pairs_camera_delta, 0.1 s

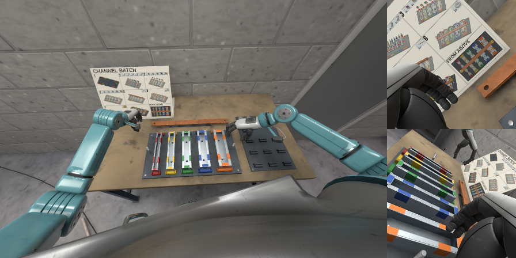R 203 37 620, -15 59 79, -94 -34 8, 51, tips 15 14 124, 21 79 125, 4 80 126. L -287 -23 675, 0 52 86, 3 86 -52, 46, tips 15 -16 124, 21 -77 126, 4 -78 125. Base. Head -15 55. Camera 638, 0 -57 -82

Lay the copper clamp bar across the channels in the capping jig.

R: position x=-4 y=-31 z=+29 rotation rx=+0.0 ry=+11.3 rz=+15.3 grip=-3 thumb thumb_x=+0 thumb_y=+3 thumb_z=+0 index index_x=+0 index_y=-2 index_z=+0 middle middle_x=+0 middle_y=-3 middle_z=+0 | L: position x=+36 y=-24 z=+49 rotation rx=-0.5 ry=-0.6 rz=-0.8 grip=-1 thumb thumb_x=+0 thumb_y=+0 thumb_z=+0 index index_x=+0 index_y=+0 index_z=+0 middle middle_x=+0 middle_y=-1 middle_z=+0 | base forward=+0 left=+0 turn_left=+0.0
